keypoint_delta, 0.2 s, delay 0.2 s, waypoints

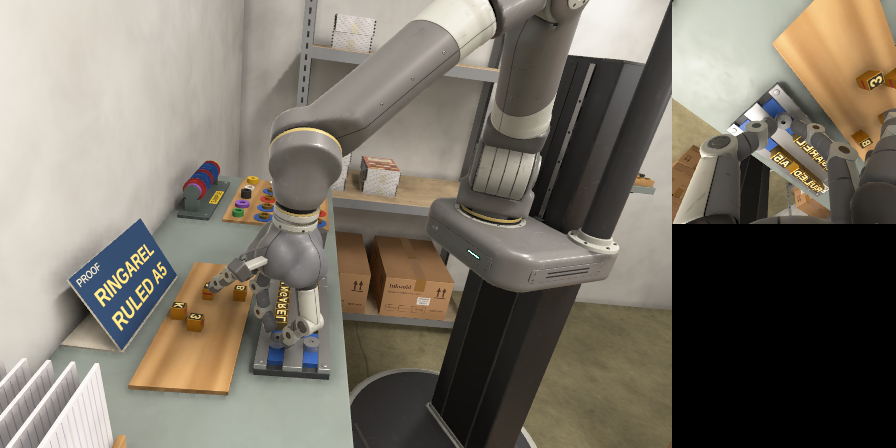R -35 406 530, -5 100 5, -75 -7 66, 17, tips 0 -21 176, 30 124 157, 0 19 178, -30 125 157. Base. Camera 463, 5 39 92, 99 -13 0

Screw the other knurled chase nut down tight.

R502500507507501517481500455t500500500i500501500m500500500r500500501 B500500500
